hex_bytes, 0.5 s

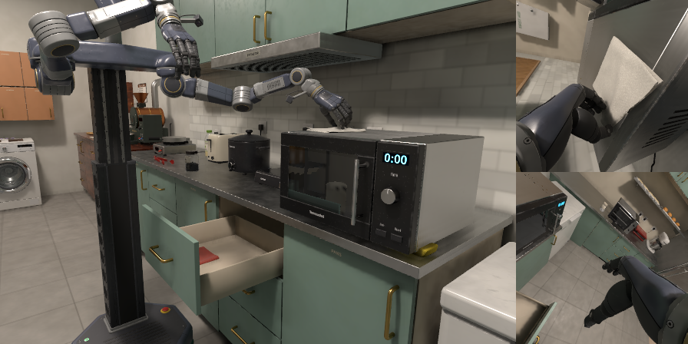R -199 -91 943, 0 100 0, 60 0 -80, 96, tips 15 -12 123, 21 106 124, 4 106 125, -13 107 122, -28 104 102. L 303 63 1237, 50 84 22, -43 1 90, 33, tips 15 -22 125, 21 -71 125, 4 -70 126, -12 -71 122, -28 -73 109. Camera 1271, 0 19 98, 100 0 0

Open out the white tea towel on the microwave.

80080080080080080000080080080080080080080080080080080080080080080080C7A87F7800800800D2F8097A27F480282F7F98008277FC800876801803855801
